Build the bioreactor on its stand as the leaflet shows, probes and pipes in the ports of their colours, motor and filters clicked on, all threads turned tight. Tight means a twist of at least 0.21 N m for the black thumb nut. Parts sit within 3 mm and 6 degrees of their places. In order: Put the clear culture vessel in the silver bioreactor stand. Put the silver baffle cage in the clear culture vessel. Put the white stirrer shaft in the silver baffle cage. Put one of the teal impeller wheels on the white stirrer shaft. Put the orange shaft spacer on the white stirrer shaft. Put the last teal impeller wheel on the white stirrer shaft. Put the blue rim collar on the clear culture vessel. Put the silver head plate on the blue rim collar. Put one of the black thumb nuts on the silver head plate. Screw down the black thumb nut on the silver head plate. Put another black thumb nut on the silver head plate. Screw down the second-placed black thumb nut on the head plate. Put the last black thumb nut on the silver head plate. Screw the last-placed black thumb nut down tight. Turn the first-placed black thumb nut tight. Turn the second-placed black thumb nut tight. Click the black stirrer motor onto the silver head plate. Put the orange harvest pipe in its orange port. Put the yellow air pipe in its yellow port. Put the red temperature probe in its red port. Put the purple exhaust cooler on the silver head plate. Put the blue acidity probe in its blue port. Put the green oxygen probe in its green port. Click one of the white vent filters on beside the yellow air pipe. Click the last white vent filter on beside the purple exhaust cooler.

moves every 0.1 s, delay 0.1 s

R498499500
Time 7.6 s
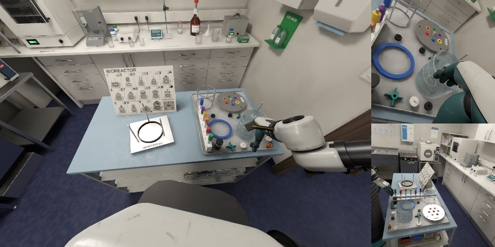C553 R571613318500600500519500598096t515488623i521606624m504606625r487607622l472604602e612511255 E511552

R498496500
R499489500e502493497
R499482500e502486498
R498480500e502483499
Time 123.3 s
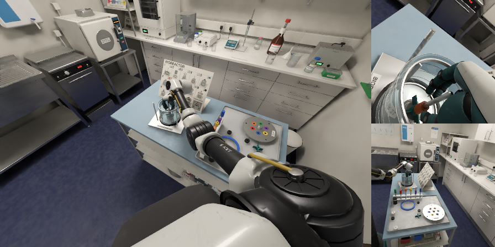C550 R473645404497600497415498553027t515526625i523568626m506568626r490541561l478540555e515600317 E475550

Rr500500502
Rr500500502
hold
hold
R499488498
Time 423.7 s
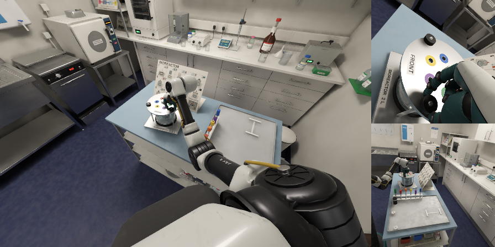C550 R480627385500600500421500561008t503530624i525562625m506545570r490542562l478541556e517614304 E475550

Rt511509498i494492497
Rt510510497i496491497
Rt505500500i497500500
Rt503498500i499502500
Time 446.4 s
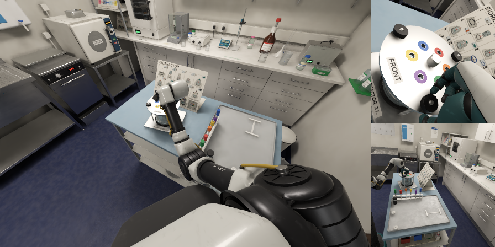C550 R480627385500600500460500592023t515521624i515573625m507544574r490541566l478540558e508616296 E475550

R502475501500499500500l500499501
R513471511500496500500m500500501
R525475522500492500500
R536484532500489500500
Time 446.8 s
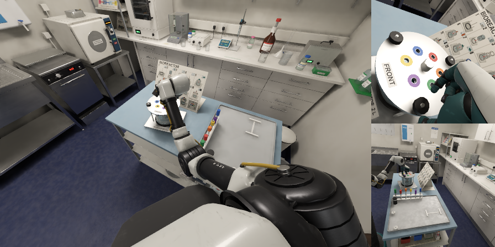C550 R482620387500600500458500591027t515518624i515576625m507544574r490541566l479539559e509614301 E475550

R539492535500488500500
R537496533500489500500
R532497529501490500500
R526497523501491500500
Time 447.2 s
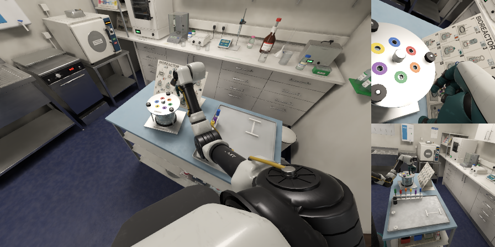C550 R496616400500600499444501583027t515518624i515576625m507544574r490541566l478539560e525607314 E475550

R522498519501493500500
R517497515500495500500
R513498511500496500500
R507498505
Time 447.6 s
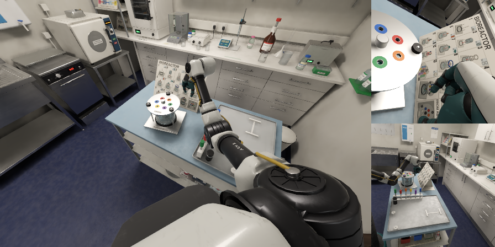C550 R506616409500600500436500577027t515518624i515576625m507544574r490541566l478539560e533601321 E475550

hold
R499498498501500500500
R499498498
hold
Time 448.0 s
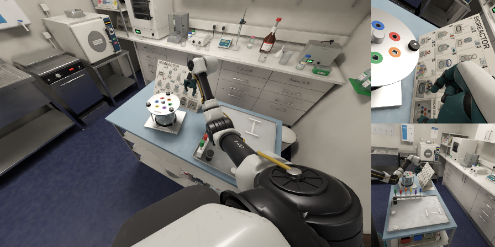C550 R508616411500600500434500575027t515518624i515576625m507544574r490541566l478539560e534599322 E475550

B500500506
B500500520
B500500537
B500500551
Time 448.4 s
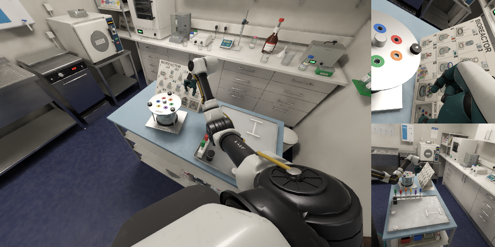C550 R507616411500600500434500575027t515518624i515576625m507544574r490541566l478539560e534599322 E475550

B500500559
B500500559
B500500551
B500500538
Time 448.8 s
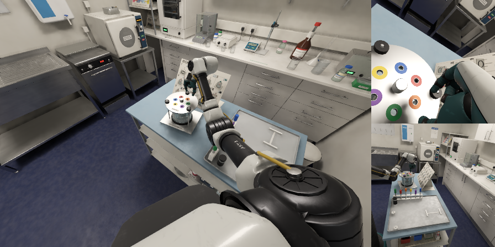C550 R507616411500600500434500575027t515518624i515576625m507544574r490541566l478539560e534599322 E475550

B500500521
hold
hold
hold
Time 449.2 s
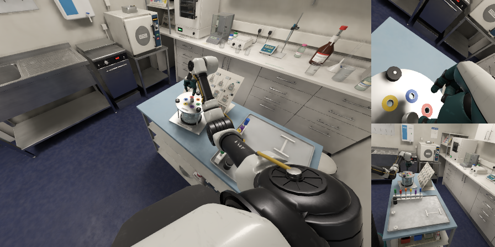C550 R508616411500600500434500575027t515518624i515576625m507544574r490541566l478539560e535599322 E475550

hold
hold
R506498505500498500500t500501500i500499500
R514498512500495500500
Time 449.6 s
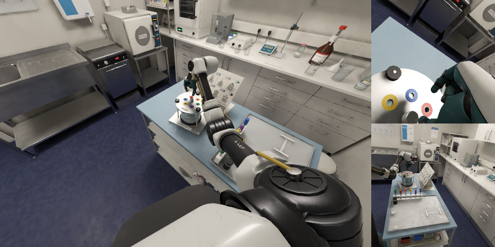C550 R508616411500600500434500575027t515518624i515576625m507544574r490541566l478539560e534599322 E475550

R522498518500493500500
R524499521500492500500
R524501522501493500500
R521504519501493500500
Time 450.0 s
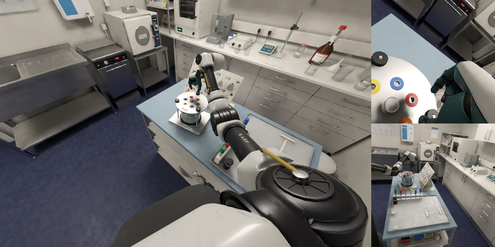C550 R516616419500600500427501568026t515519624i515575625m507544574r490541566l478539560e537591327 E475550

R514511511
R508515505500497500500
R503517501
R501514500
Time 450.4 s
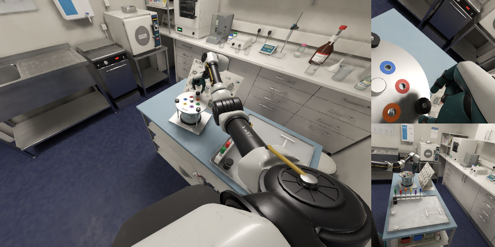C550 R522622424500600499423500564026t515519624i515575625m507544574r490541566l478539560e538581331 E475550

R499512498
R499508497
R499504497
hold
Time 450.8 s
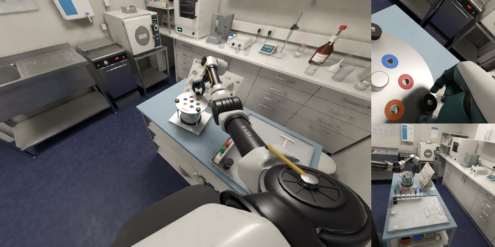C550 R522627424500600500423500564026t515519624i515575625m507544574r490541566l478539560e538581331 E475550

hold
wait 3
R499497497
hold
hold
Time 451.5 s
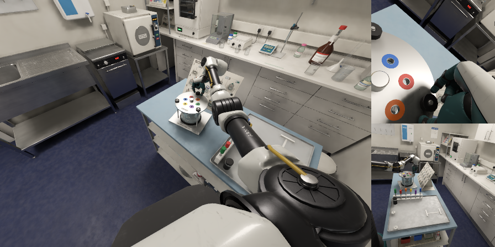C550 R522627424500600500423500564026t515519624i515575625m507544574r490541566l478539560e538581331 E475550

hold
Rt500504500i500495500
hold
Rt500504500i500495500
Rt500504500i500495500
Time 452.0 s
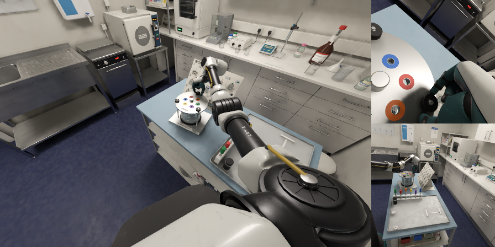C550 R522627424500600500423500564020t516522624i515571625m507544574r490541566l478539560e538581331 E475550

Ri500495500
Rt500504500i500495500
Rt500504500i499500500
Rt499500500i500498500
R500498497t500513497i502485496m500500498r500500499l501501499
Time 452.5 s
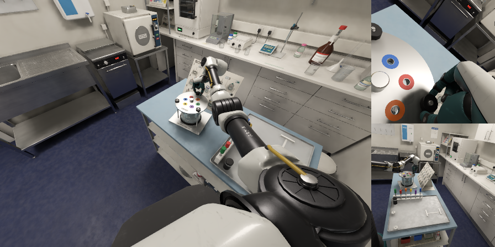C550 R522627424500600500423500564015t516525625i515568626m507544574r490541566l478539560e538581331 E475550

Rt502526491i505472489m500500497r500500497l501500497
Rt503531488i506468486m500500497l501500497
Rt503532487i506467485m500500497r500500497l501500497
Rt503534485i506465483m500500497r500500497l501500497
Rm500500497
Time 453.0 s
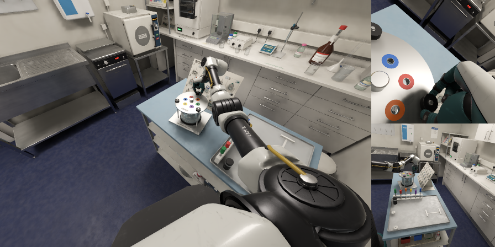C550 R522627424500600500423500564011t516528624i515565625m507544571r490540563l479539556e538581331 E475550

Rm500500497r500500497l500500498
Rm500500497l500500498
Rm500500497r500501497l500501498
R500497497501501500500
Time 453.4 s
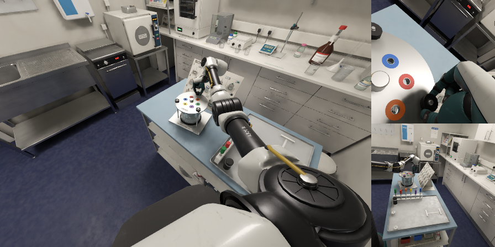C550 R522627424500600500423500564011t516528624i515565625m507544567r490540559l479539553e538581331 E475550

R500497497500508500500t502533486m500500497r500501498l500501499
R500497497500515500500
R499497497500519500500
R500497498501520500500t505533486m500501499r499501499l500501499
